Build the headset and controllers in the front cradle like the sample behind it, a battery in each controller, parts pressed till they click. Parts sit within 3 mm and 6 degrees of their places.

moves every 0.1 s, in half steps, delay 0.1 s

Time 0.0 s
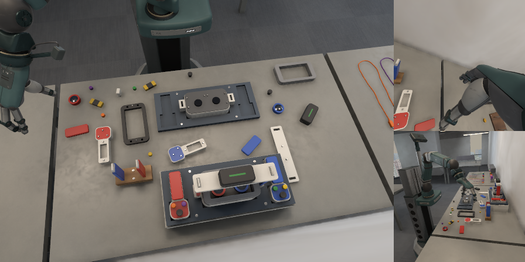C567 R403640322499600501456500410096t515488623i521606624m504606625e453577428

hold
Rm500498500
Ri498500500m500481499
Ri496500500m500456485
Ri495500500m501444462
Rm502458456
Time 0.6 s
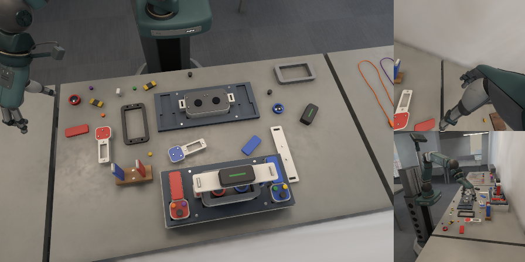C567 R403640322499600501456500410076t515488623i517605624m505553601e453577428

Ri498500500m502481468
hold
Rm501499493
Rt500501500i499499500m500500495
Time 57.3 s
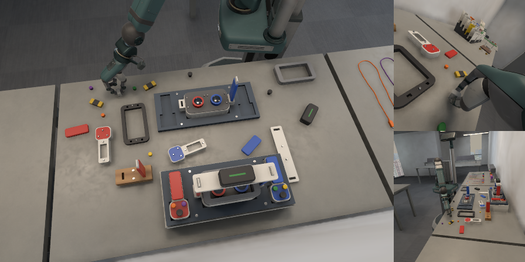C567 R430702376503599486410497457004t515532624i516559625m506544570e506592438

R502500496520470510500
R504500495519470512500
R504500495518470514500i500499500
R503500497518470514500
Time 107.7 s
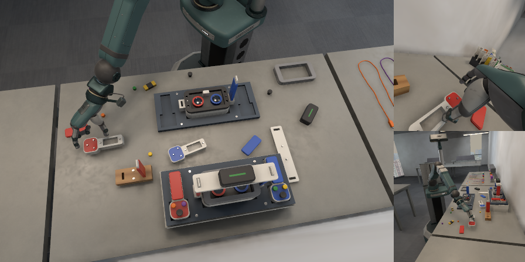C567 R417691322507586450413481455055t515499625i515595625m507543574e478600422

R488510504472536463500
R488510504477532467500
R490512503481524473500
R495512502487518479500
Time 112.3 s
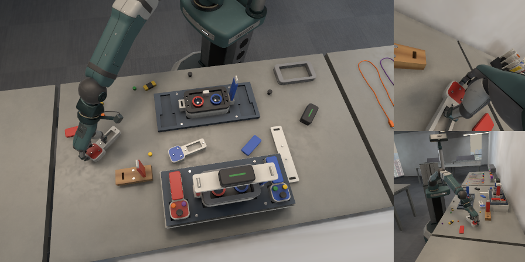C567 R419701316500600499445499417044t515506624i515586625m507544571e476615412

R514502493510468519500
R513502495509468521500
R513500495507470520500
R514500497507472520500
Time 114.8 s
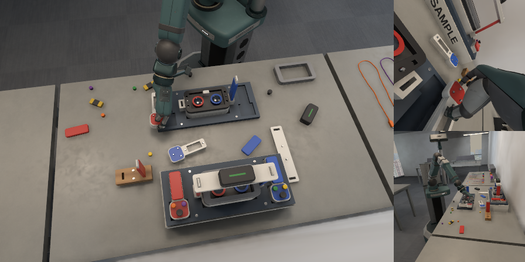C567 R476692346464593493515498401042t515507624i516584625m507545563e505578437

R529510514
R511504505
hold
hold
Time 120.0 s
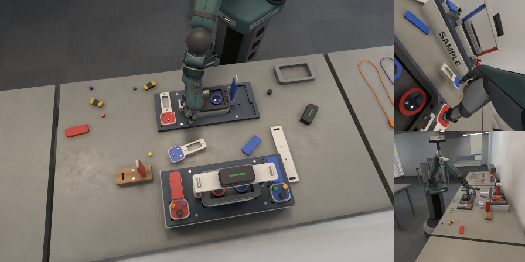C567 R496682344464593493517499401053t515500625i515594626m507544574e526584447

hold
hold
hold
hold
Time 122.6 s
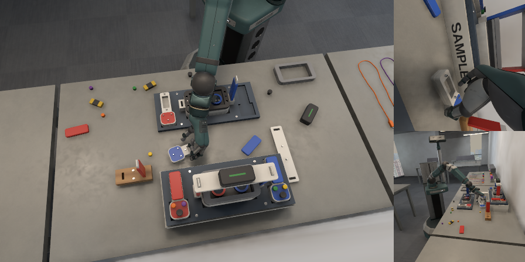C567 R499700317450584477540499409040t515508625i515583626m506544574e525606426

Rt500502500i500496500
R500502500t500503500i500495500
Ri499495500
Rt500503500i499495500
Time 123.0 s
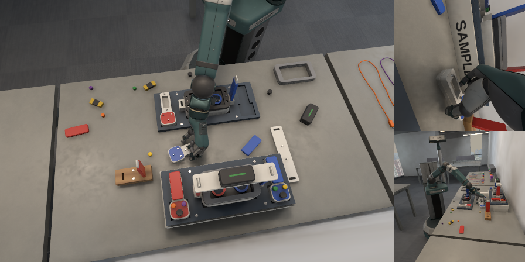C567 R499703317450584477540499409034t515511625i515577626m506544574e525607426

Rt500504500i500494500
Ri500494500
Rt500504500i500494500
Rt500505500i500494500
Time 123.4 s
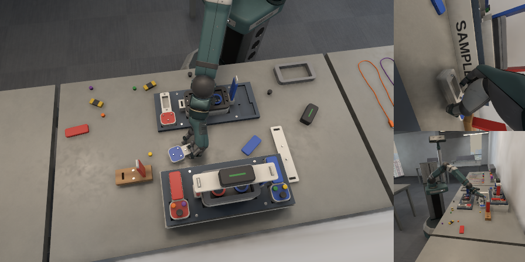C567 R499703317450584477540499409028t515515625i515571626m506544574e525607426

Rt500505500i500494500
Rt500505500i500493500
Rt500501499i500498499
Rt501505499i501495498m500500499
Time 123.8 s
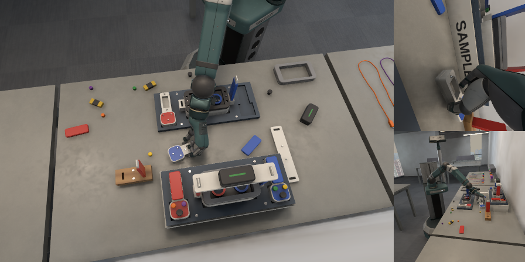C567 R499702317450584477540499409022t515518625i515566626m506544574e525607426

Rt501510498i502491497m500500497
Rt501513498i502489497
Rm500500497
Rt500511498m500500497
R499498502t500513498i501487497m500500497
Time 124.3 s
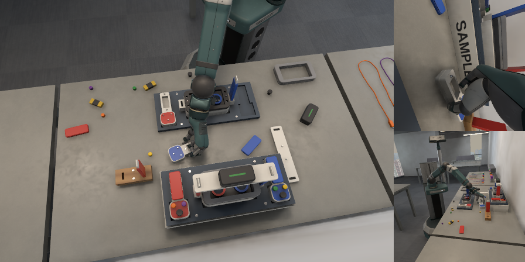C567 R499703317450584477540499409020t515519624i516565625m507544570e525607426

R490488503t501519496i502482494m500500497
R478478506500504500500t502520496i503481494m500500497
R454470512498508499500t501521495i503480493m500500497
R432468520500512500500m500500497
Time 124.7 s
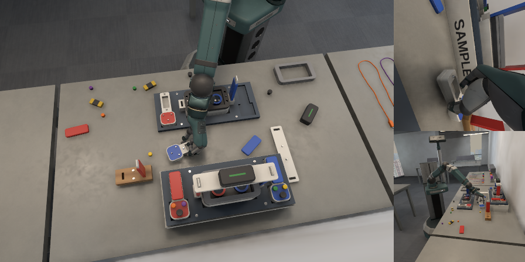C567 R494699319450584478538498407019t515520624i516565625m507544567e524605427

R408468525500514500500
R391470529500518500500m500501497
R381478533500520500500
R378488534500520500500
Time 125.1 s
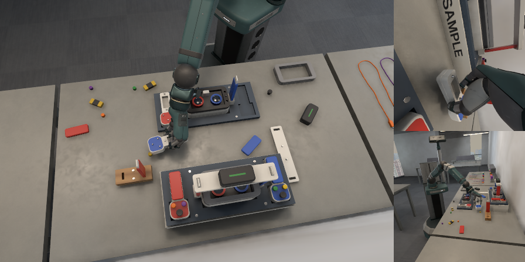C567 R476694324448584483528498404020t515520624i515565625m507545564e516603431

R388502532500518500500
R402518527502514501500
R430532519501510503500
R456534512499506502500
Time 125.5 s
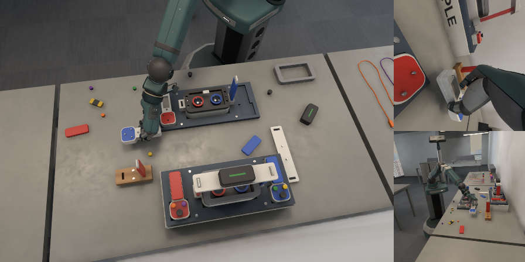C567 R454695330446584490516499401020t515520624i515565625m507545563e508607432

R480522507
hold
hold
R500500500
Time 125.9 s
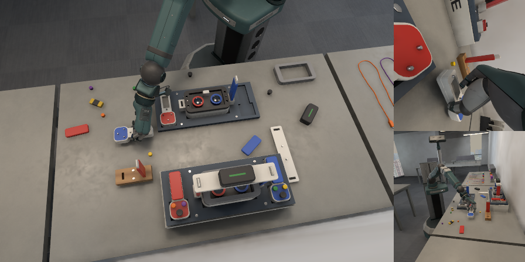C567 R451699331446584491514499401020t515520624i515565625m507545563e507608431

Rt501518496i503482495
R502508501500496506500t500514497i502486496
R501516503498492510500t500511498i502489497
R501518503499494508500t500509499i502490498
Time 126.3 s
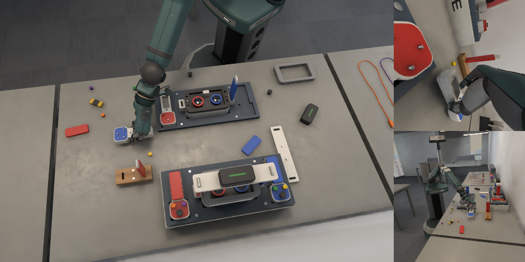C567 R451701331444582489516499401020t515520624i515565625m507545563e507609431

R502512501t500508499i501492498
Rt500507499i501493498m500500501
Rt500507499i500494498m500500502
R499500502t500506499i501494499
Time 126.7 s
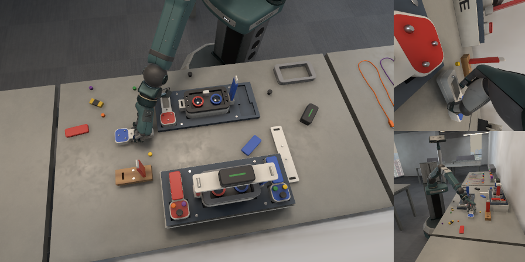C567 R451703331442581488518499402021t515519624i515565625m507545563e507609430

Ri501494499m500499503
Rt500505499i501494499
Rm500499502
Rt500503500i500497500
Rt500501500i500501500m500501499
R500498500t500498500i500502500m500501499
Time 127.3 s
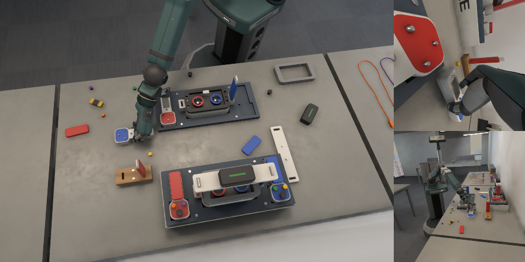C567 R451703331442581488518499402022t515518624i515566626m507544566e506609430

Rt500496500i500504500m500501499
R500488500t500490500i500514500m500500502
R500472500t500480500i500525499m500501503
R497458501497504497500t500481500i500524499m500500506
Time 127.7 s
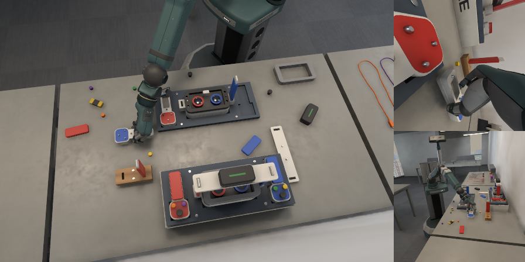C567 R451700331442581488518499402039t515508625i515580626m507545567e507608431

R496452500492514488500t500490499m499499505
R491462501486524477500t500497500m499499505
R487474499481534468500
R485486500477540462500m500500502
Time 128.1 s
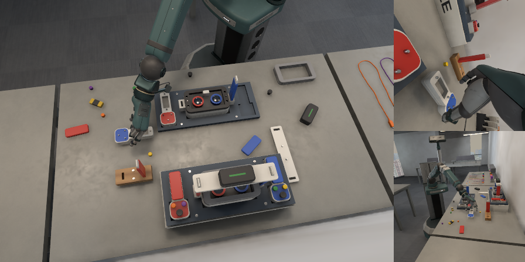C567 R450693331450586489505490401057t515498624i515595625m506544573e507605434

R484492502475540462500
R486494503475540462500
R486496503473540461500
R484496502473540461500
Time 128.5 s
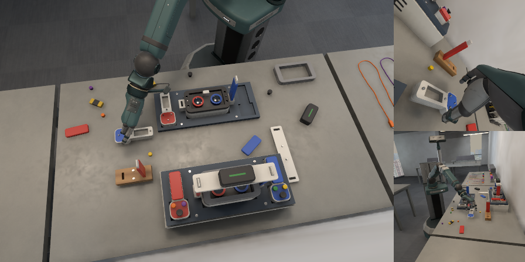C567 R448691331472595483471475407057t515498625i515596625m506544574e505605435

R484498502473540461500
R486500503473540461500
R487502505473538461500
R487502505473538461500
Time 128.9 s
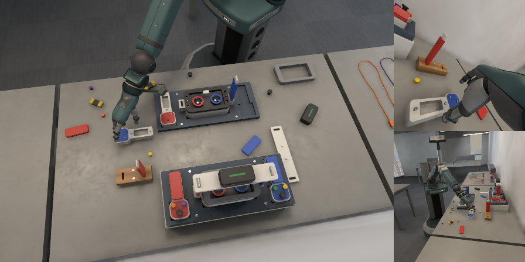C567 R446691331493595469439472426057t515498625i515596625m506544574e503605436

R485502505471538460500
R485504505471538460500
R487506505471538460500
R489508506472534463500
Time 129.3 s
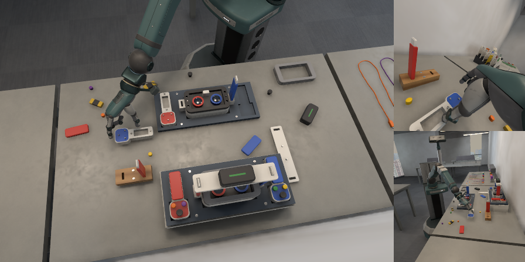C567 R443691331509586450414480452057t515498625i515596625m506544574e502605436

R490510504473532465500
R490510504478526469500
R492512503483520478500
R495508502488512487500
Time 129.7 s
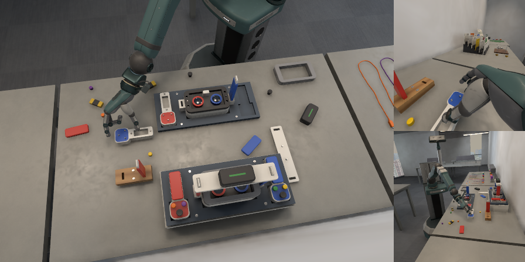C567 R442693331515571432403497475057t515498625i515596625m506544574e500607436

R497504501496506494500
hold
hold
hold
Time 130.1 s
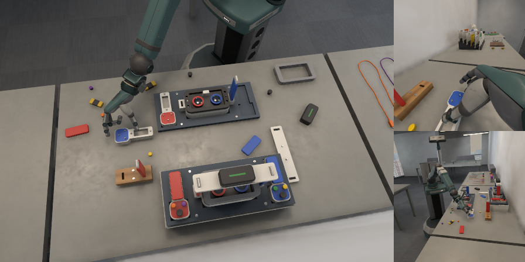C567 R441694331515570430402499478057t515498625i515596625m506544574e500607436

R499516502
R499532502
R497536501
R498528499
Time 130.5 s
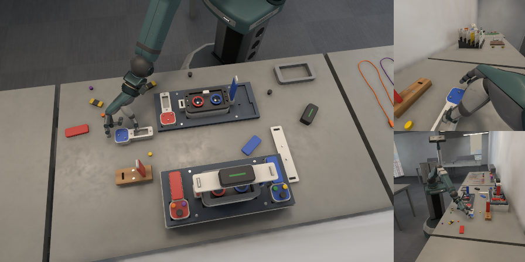C567 R441699332515570430402499478057t515498625i515596625m506544574e499610435

R500516500
hold
Rt499501499
hold
Rt499504499i500494500
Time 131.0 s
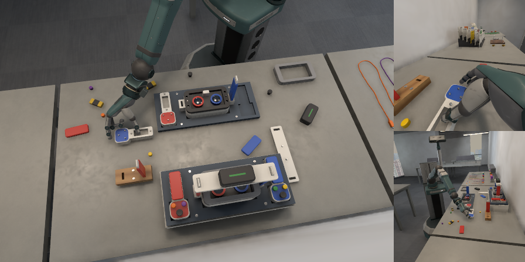C567 R441701332515570430402499478056t516498625i515596625m506544574e499611434

R499502502t499506500
Rt499507500i500494500
R500502500t499507500i500494500
Rt499506500i500494500
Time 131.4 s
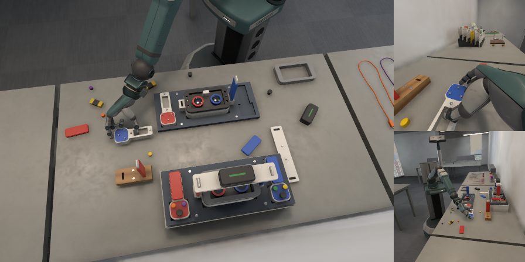C567 R441701332515570430402499478047t516504624i515589625m506544574e499611434

Rt499506500i500499500
Rt500503500i500497500
Rt500507500i500493500m500500499
Rt501510500i501488500m500500497
Rt500511500i501488500
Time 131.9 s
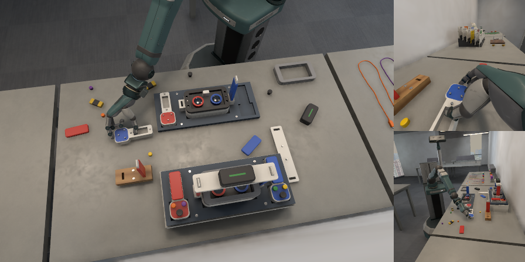C567 R441701332515570430402499478042t515508624i515586625m506544572e499611434

Rt500512500i501488500m500500497
Rm500500497
Rm500500497
Rt500510500i500489500m500500497
R501500498506496502500t500508500i500491500m500500497
R500500496514492503500t500506500i500493500m500500497
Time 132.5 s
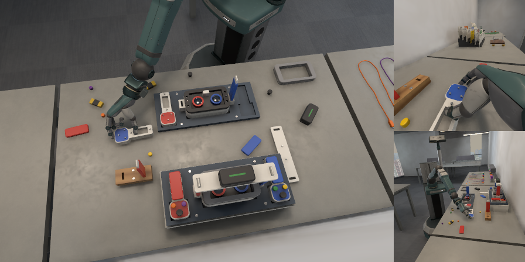C567 R441701331516572432403499476042t516508624i515586625m506544567e499611434

R500500494519488506500t500505500i501494500
R501500492523484507500i501495500
R502498490527482509500t499504500m500500501
R502498490527480509500i500496500m500500503
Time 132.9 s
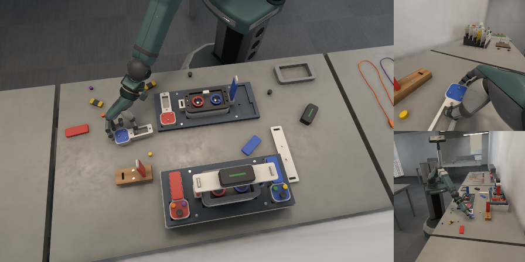C567 R442701330518582445406499467043t516507624i515587625m506544565e499612433

R502500490526478511500
R503500488523476512500t499504500m500500503
R505500489523476512500t499503500i500496500
R505500489521474513500m500500502
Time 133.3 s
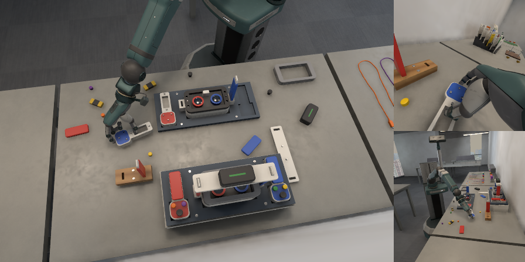C567 R442701329519591464413499451043t516507624i515587625m506544569e498616431

R505500487521474513500
R507500488518474514500
R508500490518472514500i501497500
R508500490515472515500
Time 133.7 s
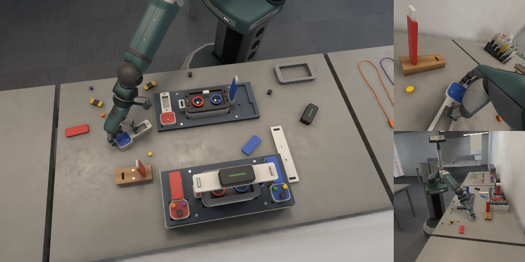C567 R443701328515597481424499435043t516507624i515587625m506544570e499620429

R506500490515472515500
R508500490514472514500m500500501
R510500491513472516500
R510500491511474515500
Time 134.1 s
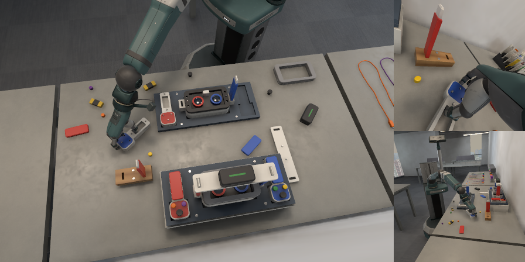C567 R444701326506600494439499421043t515507624i515587625m506544571e499623427

R509500493508478512500
R506500496506482511500
hold
R503500499501496503500
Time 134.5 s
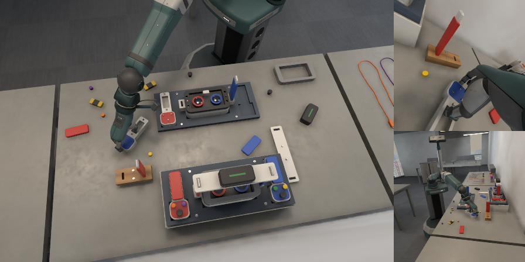C567 R445701325499600499450499413043t515507624i515587625m506544571e500624426

hold
hold
R499484502t501505500i500495500
R502466501t501511500i500489500m500500499
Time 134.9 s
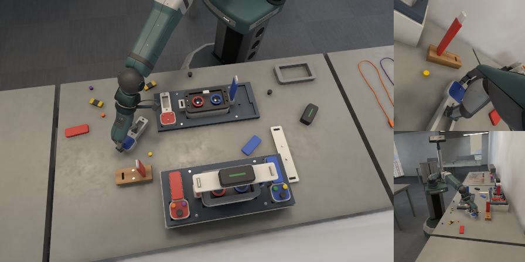C567 R446699325499600499451499413043t515507624i515587625m506544571e500624426

R520446508500498500500t502518499i501482499m500500497
R543436516500494500500t501522498i501478498
R571430522502492501500m500500497
R590430528502488501500t501522498m500500497
